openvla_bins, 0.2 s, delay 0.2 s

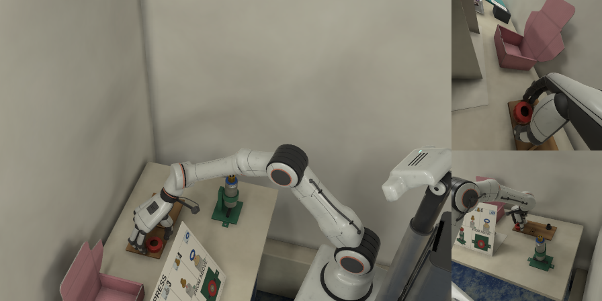R -253 325 1862, -3 70 71, -84 37 -39, 72, tips 21 20 176, 33 113 178, 9 113 177, -14 57 94, -31 56 84. Base. Camera 1593, 3 -71 -71

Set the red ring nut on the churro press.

128 128 128 128 128 128 120 128 132 128 128 124 128 128 125 128 128 128 128 128 128 128 128 128 128
